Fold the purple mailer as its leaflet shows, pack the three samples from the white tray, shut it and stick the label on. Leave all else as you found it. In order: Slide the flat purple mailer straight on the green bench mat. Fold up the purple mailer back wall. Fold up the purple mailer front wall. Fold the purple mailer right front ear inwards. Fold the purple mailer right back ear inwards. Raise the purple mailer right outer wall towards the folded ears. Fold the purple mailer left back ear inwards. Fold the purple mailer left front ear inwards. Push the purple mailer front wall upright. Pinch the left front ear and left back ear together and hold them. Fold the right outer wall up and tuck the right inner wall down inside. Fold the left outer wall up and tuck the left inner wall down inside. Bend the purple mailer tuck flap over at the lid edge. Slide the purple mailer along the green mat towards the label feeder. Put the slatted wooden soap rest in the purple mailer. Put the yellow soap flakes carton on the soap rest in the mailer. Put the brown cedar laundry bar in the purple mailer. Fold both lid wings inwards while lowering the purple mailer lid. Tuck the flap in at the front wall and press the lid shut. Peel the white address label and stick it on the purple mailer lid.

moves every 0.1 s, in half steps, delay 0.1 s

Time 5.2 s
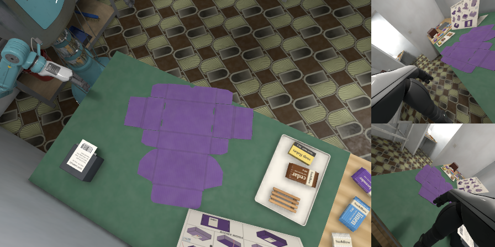C571 R367707362500600500594500466096t515488623i521606624m504606625e287701357 L419671429500600500406500534096t515512623i521394624m504394625e405638509

hold
R500504500 L500506500e501534494
R500514500e495502485 L500516498e500586478
R500522500e490502476 L500522498e495616464
R500518500e490498476 L500518500e487610461
Re495492483 L500506502e484574468
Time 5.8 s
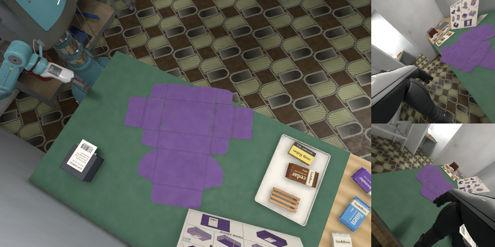C571 R367711362500600500594500466096t515488623i521606624m504606625e286702355 L419674429500600500406500534096t515512623i521394624m504394625e405653505

R500498500 Le489532482
hold
hold
hold
B500501499
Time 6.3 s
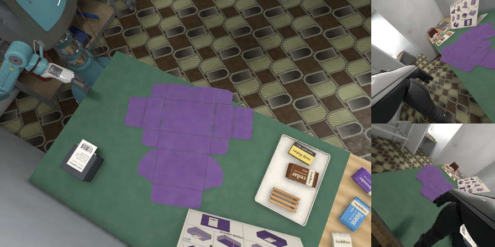C571 R367711362500600500594500466096t515488623i521606624m504606625e285700353 L419674429500600500406500534096t515512623i521394624m504394625e403662500

B502503497
B504507493
B505511489
B507515485
B509519481
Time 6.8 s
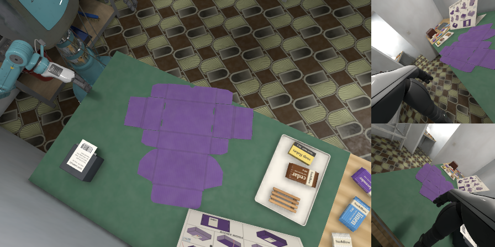C571 R367711363500600500593500464096t515488623i521606624m504606625e285700355 L421674428500600500407500536096t515512623i521394624m504394625e405662500

B511523478
B513527474
B516531470
B517534467
B519537464
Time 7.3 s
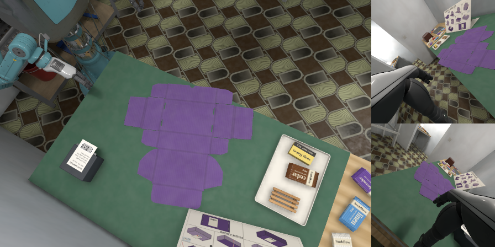C571 R369711368500600500589500455096t515488623i521606624m504606625e286701367 L428674428500600500411500545096t515512623i521394624m504394625e419662501

B521540461
B522543457
B524545454
B525548452
B527551450
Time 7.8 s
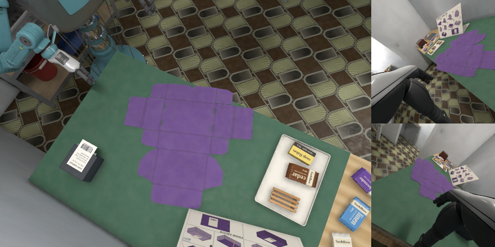C571 R372711375500600500581500441096t515488623i521606624m504606625e290701387 L441674424500600500419500559096t515512623i521394624m504394625e442662498

B528553447
B530555444
B531558442
B532559441
B532561440
